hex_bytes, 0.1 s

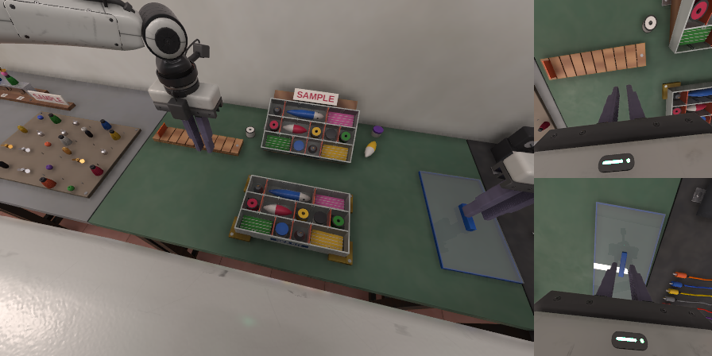R 469 434 195, 0 100 -1, 98 0 -19, 28. L -159 410 367, 1 100 -1, 98 -1 -22, 18. Base. Camera 484, 0 84 55, 100 0 0

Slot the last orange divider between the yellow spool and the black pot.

800800800800800800C7D86E6EF7FD800800800DBF800800800
